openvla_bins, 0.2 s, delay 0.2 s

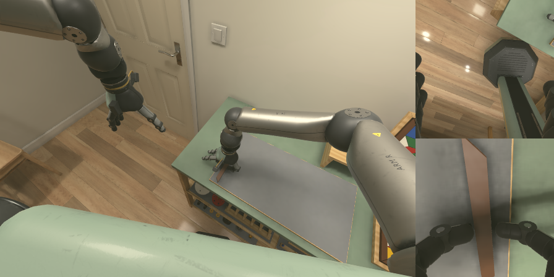R 80 128 777, -1 57 82, -84 -45 30, 21, tips 0 -20 129, 23 102 129, 0 18 130, -23 99 132. L -219 -43 534, 0 58 82, 99 14 -10, 126, tips 0 76 145, 23 -74 147, 0 -74 147, -23 -74 147. Base. Camera 732, 0 -58 -82

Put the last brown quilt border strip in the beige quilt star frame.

128 128 128 128 128 128 20 128 129 128 128 128 128 128 126 128 128 128 128 128 128 128 128 128 128 255 128 128 128 128 128 128 128 128 128 128 128 128 128 128 128
